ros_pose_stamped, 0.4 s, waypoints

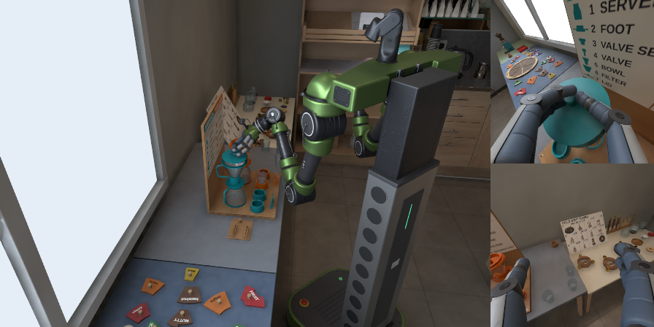R 597 -220 397, 85 40 -34, 42 -91 0, 126, tips 0 -75 146, 12 74 147, -12 74 147. L 467 325 278, -17 88 -44, 94 0 -35, 3, tips 0 12 145, 12 -2 142, -12 -15 147. Base. Camera -706 1101 1075, 70 -49 -52, -58 -81 -1
right_pose: {position: {x: 0.5966, y: -0.2197, z: 0.3972}, orientation: {x: -0.800, y: -0.176, z: -0.561, w: 0.124}}
right_gripper: {position: 0.1261}
right_thumb: {thumb_x: 0.0000, thumb_y: -0.0749, thumb_z: 0.1456}
right_index: {index_x: 0.0115, index_y: 0.0737, index_z: 0.1467}
right_middle: {middle_x: -0.0115, middle_y: 0.0737, middle_z: 0.1467}
left_pose: {position: {x: 0.4665, y: 0.3245, z: 0.2776}, orientation: {x: -0.661, y: -0.533, z: -0.249, w: 0.466}}
left_gripper: {position: 0.0035}
left_thumb: {thumb_x: 0.0000, thumb_y: 0.0121, thumb_z: 0.1447}
left_index: {index_x: 0.0115, index_y: -0.0020, index_z: 0.1423}
left_middle: {middle_x: -0.0115, middle_y: -0.0149, middle_z: 0.1466}
base: {forward: 0.0000, left: 0.0000, turn_left: 0.000}

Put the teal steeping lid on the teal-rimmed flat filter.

right_pose: {position: {x: 0.5969, y: -0.2199, z: 0.3970}, orientation: {x: -0.800, y: -0.176, z: -0.560, w: 0.124}}
right_thumb: {thumb_x: 0.0000, thumb_y: -0.0748, thumb_z: 0.1456}
left_pose: {position: {x: 0.4664, y: 0.3255, z: 0.2714}, orientation: {x: -0.660, y: -0.528, z: -0.247, w: 0.473}}
left_gripper: {position: 0.0000}
left_thumb: {thumb_x: 0.0000, thumb_y: 0.0034, thumb_z: 0.1413}
left_index: {index_x: 0.0115, index_y: -0.0028, index_z: 0.1425}
left_middle: {middle_x: -0.0115, middle_y: 0.0034, middle_z: 0.1382}
base: {forward: -0.0001, left: 0.0001, turn_left: 0.000}
